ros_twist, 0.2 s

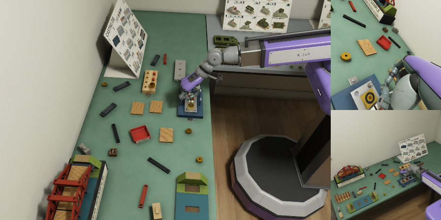R 672 51 81, 0 0 -100, 90 44 0, 0, tips 17 37 104, 19 58 104, 6 34 79, -8 29 71, -17 31 63. Base. Camera 746 916 975, 2 -66 -75, -100 -6 2

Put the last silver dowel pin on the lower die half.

twist: {linear: {x: -0.099, y: 0.059, z: -0.090}, angular: {x: 0.00, y: 0.00, z: -0.09}}
gripper: {position: 0.000}
thumb: {thumb_x: 0.000, thumb_y: 0.000, thumb_z: 0.000}
index: {index_x: 0.000, index_y: 0.000, index_z: 0.000}
middle: {middle_x: 0.000, middle_y: 0.000, middle_z: 0.000}
ring: {ring_x: 0.000, ring_y: 0.000, ring_z: 0.000}
little: {little_x: 0.000, little_y: 0.000, little_z: 0.000}
cmd_vel: {linear: {x: 0.000, y: 0.000}, angular: {z: 0.00}}
